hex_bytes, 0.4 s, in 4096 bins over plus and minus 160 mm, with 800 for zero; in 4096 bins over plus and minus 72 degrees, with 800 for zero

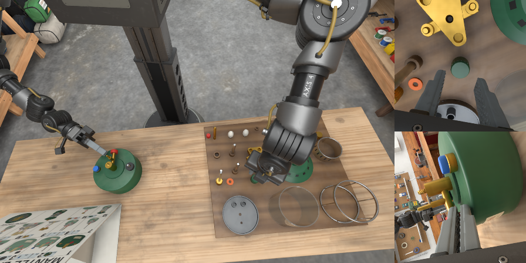R -396 650 250, 81 30 -50, -25 95 16, 3. L 166 655 155, 0 100 0, 83 0 -55, 39. Base. Camera 735, -6 89 45, 100 6 0

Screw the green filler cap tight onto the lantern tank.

800800800800800800EF97F580092A800800800995800800800
